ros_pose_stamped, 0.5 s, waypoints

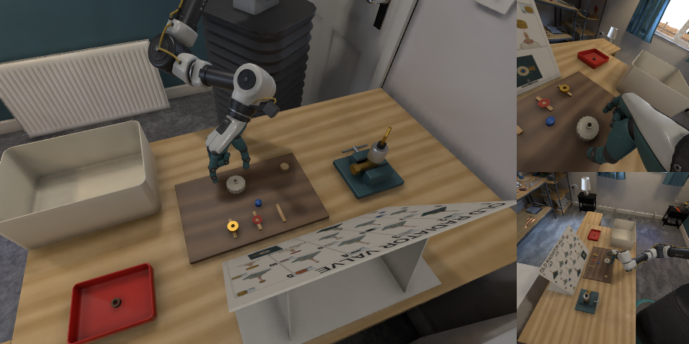R 366 -555 53, 24 -11 -96, -29 -96 4, 49, tips 15 3 124, 15 91 126, 7 44 74, -10 40 66, -21 39 59. Base. Camera 696 -821 584, -41 46 -79, 76 66 -1
pose: {position: {x: 0.3664, y: -0.5550, z: 0.0525}, orientation: {x: 0.981, y: -0.144, z: 0.127, w: 0.038}}
gripper: {position: 0.0494}
thumb: {thumb_x: 0.0151, thumb_y: 0.0028, thumb_z: 0.1241}
index: {index_x: 0.0152, index_y: 0.0908, index_z: 0.1255}
middle: {middle_x: 0.0066, middle_y: 0.0436, middle_z: 0.0743}
ring: {ring_x: -0.0100, ring_y: 0.0401, ring_z: 0.0664}
little: {little_x: -0.0209, little_y: 0.0389, little_z: 0.0593}
base: {forward: 0.0000, left: 0.0000, turn_left: 0.000}

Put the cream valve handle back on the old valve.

pose: {position: {x: 0.3876, y: -0.5603, z: 0.0298}, orientation: {x: 0.981, y: -0.144, z: 0.126, w: 0.036}}
gripper: {position: 0.0342}
thumb: {thumb_x: 0.0152, thumb_y: 0.0139, thumb_z: 0.1241}
index: {index_x: 0.0153, index_y: 0.0811, index_z: 0.1255}
middle: {middle_x: 0.0066, middle_y: 0.0436, middle_z: 0.0744}
ring: {ring_x: -0.0101, ring_y: 0.0401, ring_z: 0.0666}
little: {little_x: -0.0214, little_y: 0.0387, little_z: 0.0586}
base: {forward: 0.0001, left: 0.0000, turn_left: 0.000}
